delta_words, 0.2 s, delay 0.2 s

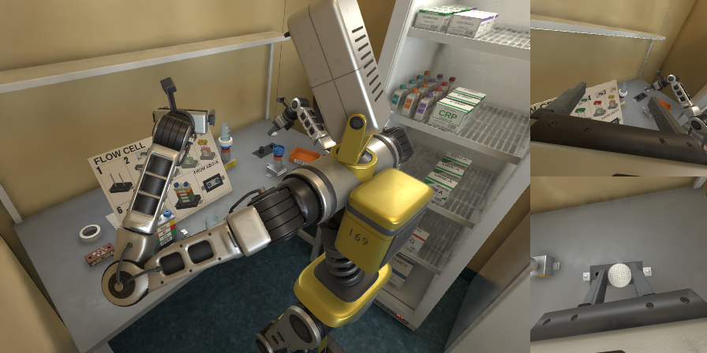R 79 651 1232, -48 80 35, 59 0 81, 41. L -178 334 709, -6 23 97, 100 3 6, 110. Base. Camera 1606, 4 60 80, 100 -6 0

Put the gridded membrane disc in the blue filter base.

R right 8 up 45 near 86 ccw 13 close 6 L right 0 B500500500
